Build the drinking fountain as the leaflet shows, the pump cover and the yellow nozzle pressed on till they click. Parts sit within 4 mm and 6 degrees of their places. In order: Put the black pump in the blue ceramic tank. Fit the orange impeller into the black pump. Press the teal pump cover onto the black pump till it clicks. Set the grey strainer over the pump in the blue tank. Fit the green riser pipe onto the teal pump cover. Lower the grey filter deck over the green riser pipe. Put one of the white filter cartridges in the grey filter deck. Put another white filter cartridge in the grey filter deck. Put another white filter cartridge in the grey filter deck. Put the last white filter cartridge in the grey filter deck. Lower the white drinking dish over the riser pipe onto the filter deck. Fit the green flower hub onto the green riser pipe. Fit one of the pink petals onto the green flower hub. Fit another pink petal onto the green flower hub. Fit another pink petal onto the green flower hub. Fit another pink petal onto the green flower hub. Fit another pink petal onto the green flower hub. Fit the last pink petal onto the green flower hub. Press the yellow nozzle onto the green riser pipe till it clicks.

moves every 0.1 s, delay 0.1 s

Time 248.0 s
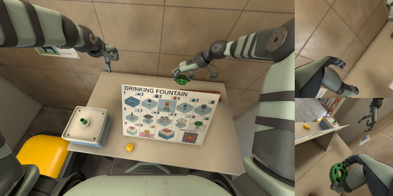C558 R546619353500600500403500523052t513507605i520571605m506571605r492536547e567532296 L464596354500600500479500402064t513499605i520422605m505423605r492466556e442507273 E500557

Rt501518498i499491499m500491498 B500500572
Rt501515499i499492500m500492499 B500500574
Rt501513499i499494500m500493499 B500500576
Rt501510500i499495500m500495500 B500500576
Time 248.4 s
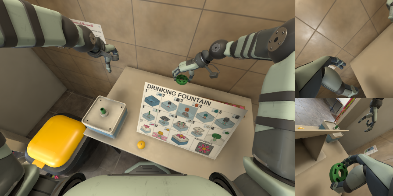C558 R546619353500600500403500523052t513506604i521571605m506571605r492536547e567532296 L464596354500600500479500402064t513499605i520422605m505423605r492466556e442507273 E500557

Ri499496500 B500500574
Ri499495500 B500500569
Rt501515499i499493500m500493499 B500500563
Rt501520498i499491499m500490498 B500500556
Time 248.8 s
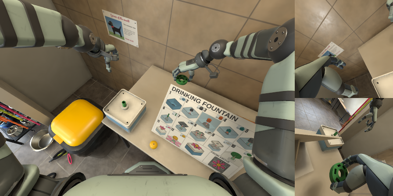C558 R546619353500600500403500523053t513506605i520571605m505572606r492536547e567531296 L465596354500600500479500402064t513499605i520422605m505423605r492466556e443507273 E500557

Rt501522497i499490499m500489498 B500500547
Rt501521498 B500500537
Rt501518498i499491499m500491498 B500500527
Rt501516499i499493500m500492499 B500500515
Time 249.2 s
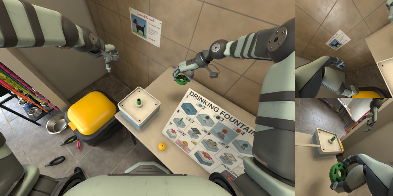C558 R546619353500600500403500523052t513506605i520571605m505571605r492536547e567532296 L465596354500600500479500402064t513499605i520422605m505423605r492466556e443507273 E500557

Rt501513499i499494500m500493499
Rt501512499m500494499
hold
Rt500514499m500493499
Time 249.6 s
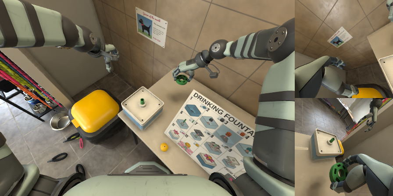C558 R546619353500600500403500523053t513506604i520571605m505571605r492536547e567532296 L465596354500600500479500402064t513499605i520422605m505423605r492466556e443507273 E500557

hold
hold
R489501495500497500500
R478504490500494499500
R467507486500491499500t501513500m500494499
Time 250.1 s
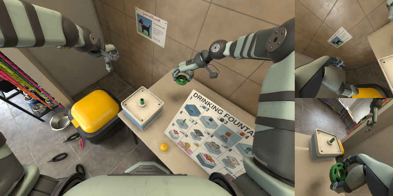C558 R544620352500600500402500521053t513506604i520571605m505571605r492536547e566532296 L464596354500600500479500402064t513499605i520422605m505423605r492466556e442507273 E500557

R458508483500489500500
R453509481500487500500
R451510480500486500500t501517499i499492500m500492499
R452511480500486500500t501522497i499490499m500490498
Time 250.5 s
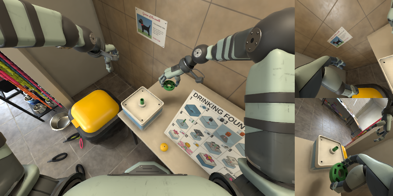C558 R527623346501600500400501505053t513506605i520571605m505571605r492536547e555531297 L465596354500600500479500402064t513499605i520422605m505423605r492466556e443507273 E500557

R453510480500487500500t501524497i499489499m500489498
R455509481500488500500
R459508483500489500500t501521497
R468507487500491500500t500520497i499490499m500490498
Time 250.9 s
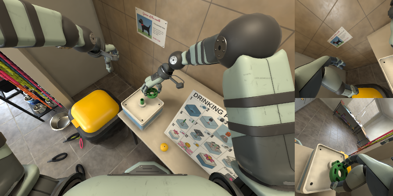C558 R506628338501600500401501484052t513507605i520571605m505571605r492536547e542534298 L465596354500600500479500402064t513499605i520422605m505423605r492466556e443507273 E500557

R478505490500493500500t500519498i499491499
R490501495t500517498m500491498e499505503
R498499498t501515499i499493500m500493499
Rt500512499i499494500m500494499
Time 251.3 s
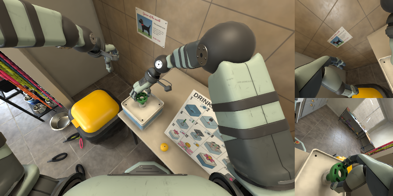C558 R496631335501600500403501474052t513506605i520571605m505571605r492536547e537537298 L465596354500600500479500402064t513499605i520422605m505423605r492466556e443507273 E500557

Rt500511500i499495500m500495500
hold
Rt500513499m500494499
R501503499501500501500t501518498i499492499m500491498
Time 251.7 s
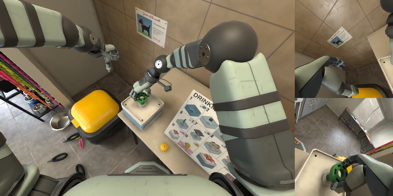C558 R495631335501600500403501474053t513506605i520571605m505571606r492536547e537537298 L465596354500600500479500402064t513499605i520422605m505423605r492466556e443507273 E500557

R502509499t501522497i499490499m500489498
R502510499501500501500
R501508499t501518499i499491500m500491499
R501505499t501515499i499493500m500492499
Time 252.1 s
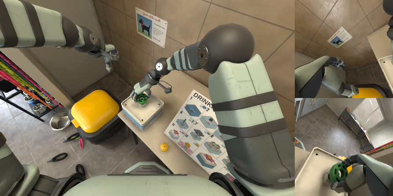C558 R496634335500600501403500474052t513507604i520571605m505571605r492536547e537538299 L465596354500600500479500402064t513499605i520422605m505423605r492466556e443507273 E500557

R501504499t501513499i499494500m500493499
R501503499t501512499m501494499
hold
Rt500514499m501493499
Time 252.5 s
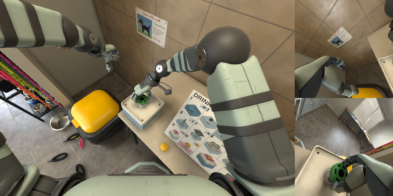C558 R496636335500600502403500474053t513506604i520571605m505571605r492536547e537540300 L465596354500600500479500402064t513499605i520422605m505423605r492466556e443507273 E500557

hold
R500499498
R500503498
R500511499500500501500
R501515499
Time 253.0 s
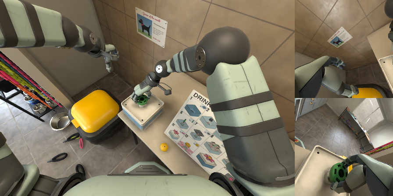C558 R496637335500600502403500474053t513506604i520571605m506571605r492536547e537540300 L465596354500600500479500402064t513499605i520422605m505423605r492466556e443507273 E500557

R501514499
R500510499
hold
hold
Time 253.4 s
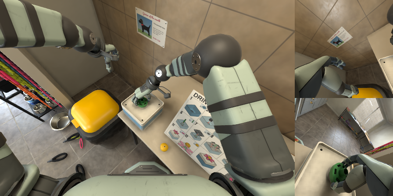C558 R496643335499600501403499474053t513506604i520571605m506571605r492536547e537545302 L465596354500600500479500402064t513499605i520422605m505423605r492466556e443507273 E500557

hold
hold
Rt500507500i500497500m500497500 Lt500497500i500504500m500504500
Rt499500500i500499500m500499500 Lt500494500i500508500m500507500
Rt500499500i500501500m500501500 Lt500491500i500510500m500510500
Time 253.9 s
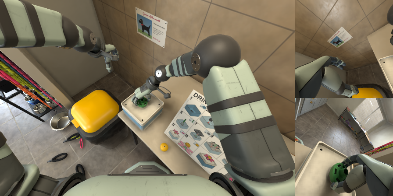C558 R496643335499600502403499474053t513506604i520571605m506572605r492536547e537545302 L465596354500600500479500402061t513498605i520424605m505425605r492466556e443507273 E500557

Lt500489500i500511500m500511500
Rt501500500i500502500m500501500 Lt500490500i500505500m500505500
Rt500499500m500501500 Lt500497500i500505500m500505500
Rt500495500i500505500m500506500 Lt500497500
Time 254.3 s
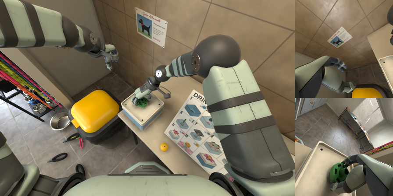C558 R496643335499600502403500474056t513504604i520573605m506573605r492536547e537545302 L465596354500600500479500402039t513486605i520435605m505435605r492466556e443507273 E500557

Rt500493500i500507500m500507500r500499504 Lt500499500i500501500m500502500
Rt500496500 Lt500492499i499504500m500504499r500500499
Rr500499505 Lt500498500i500501500m500501500r499500500
R500493499r500499505 Lr499500500
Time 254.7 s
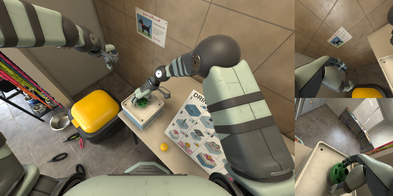C558 R496643335499600501403500474069t512498604i520579605m506580605r492535551e537545302 L465596354500600500479500402032t513483604i520438605m505438605r492466555e443507273 E500557

R500482499e507489497 L500499498t500502500i500499500m500498500r500500501
R500470499e511480493 L499499498m500499500r501500500
R501460498r500500501
R503453498500500499500
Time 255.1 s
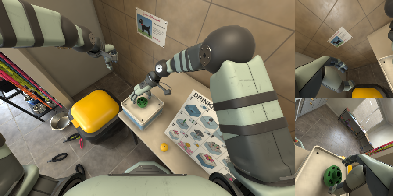C558 R496633335499600502403499474069t512499604i520580605m506580605r492534555e539539300 L464596354500600500479500402033t513483604i520438605m505437605r492466556e443507272 E500557

R507451498499500499500
R515452499
R525457500
R534463499
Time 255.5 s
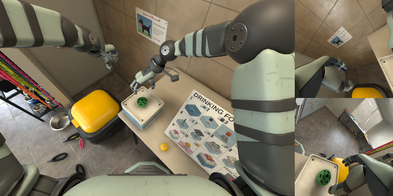C558 R500612335500600501403500475069t512499604i520580605m506580605r492534555e544527293 L464596354500600500479500402034t513484604i520438605m505437605r492466555e443507273 E500557

R542470499
R544477499
R542481499
R536485499500499499500
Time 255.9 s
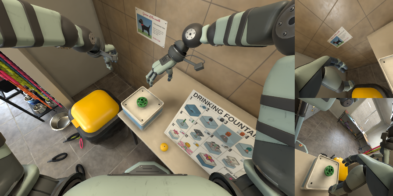C558 R518600335500600501403500475069t512499604i520580605m506580605r492534555e555519288 L464596354500600500479500402034t513484604i520438605m505437605r492466555e442507273 E500557

R526489499
R516493499
hold
R500499499
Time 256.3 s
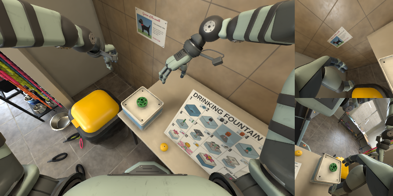C558 R528596334500600501403500474069t512499604i520580605m506580605r492534555e562517285 L464596354500600500479500402034t513484604i520438605m505437605r492466555e442507273 E500557

R499499499
hold
B500500498
B501499494
